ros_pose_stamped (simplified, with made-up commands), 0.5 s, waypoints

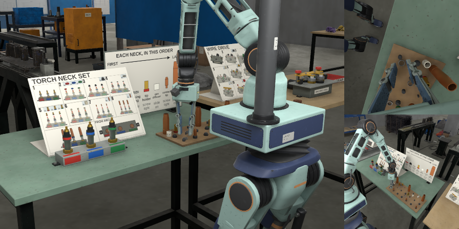R 433 -24 53, 0 0 -100, 81 58 0, 29. Base. Camera -822 1045 586, 75 -60 -28, -62 -78 0
pose: {position: {x: 0.4327, y: -0.0237, z: 0.0527}, orientation: {x: 0.458, y: 0.889, z: 0.001, w: 0.000}}
gripper: {position: 0.0293}
base: {forward: 0.0000, left: 0.0000, turn_left: 0.000}

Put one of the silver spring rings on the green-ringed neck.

pose: {position: {x: 0.4333, y: -0.0239, z: 0.0317}, orientation: {x: 0.458, y: 0.889, z: 0.000, w: 0.001}}
base: {forward: -0.0001, left: -0.0002, turn_left: 0.000}
